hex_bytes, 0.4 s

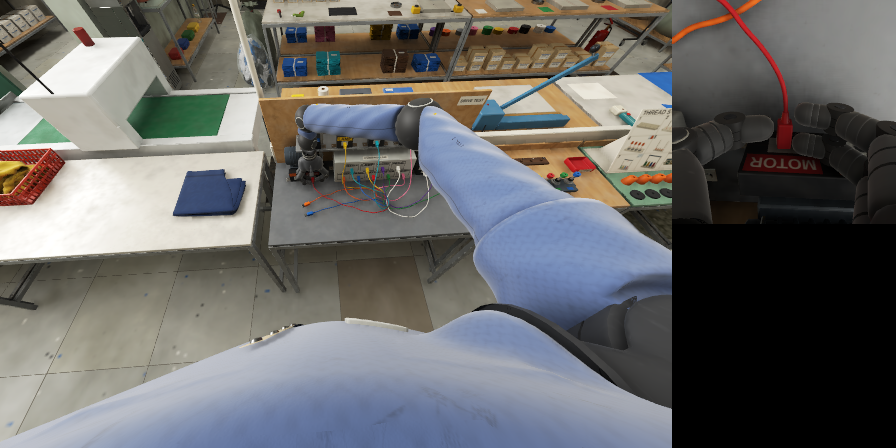R -116 854 771, -1 100 9, -100 0 -7, 17, tips 0 -21 158, 15 18 159, -15 19 159. Base. Camera 877, 0 85 52, 100 0 0

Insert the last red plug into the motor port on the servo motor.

8037FF7FB800800800D4A800800800800800800800824805800800800
